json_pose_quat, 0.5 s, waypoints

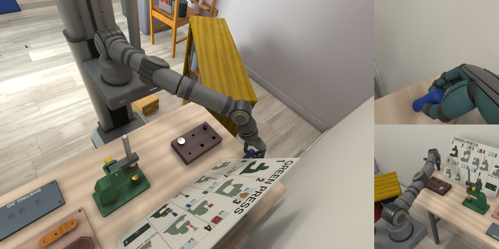R 684 235 48, 0 -1 -100, 91 42 -1, 19, tips 13 24 104, 20 55 105, 5 56 105. Base. Camera 764 -235 672, -41 44 -80, 61 78 12
{"arm": {"position": [0.684, 0.235, 0.048], "rotation": [0.001, 0.538, 0.843, -0.005], "gripper": 0.019, "thumb": [0.013, 0.024, 0.104], "index": [0.020, 0.055, 0.105], "middle": [0.005, 0.056, 0.105]}, "base": [0.000, 0.000, 0.000]}

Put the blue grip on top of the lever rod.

{"arm": {"position": [0.662, 0.180, 0.102], "rotation": [0.002, 0.595, 0.804, -0.004], "gripper": 0.004, "thumb": [0.014, 0.030, 0.103], "index": [0.019, 0.051, 0.105], "middle": [0.005, 0.053, 0.104]}}
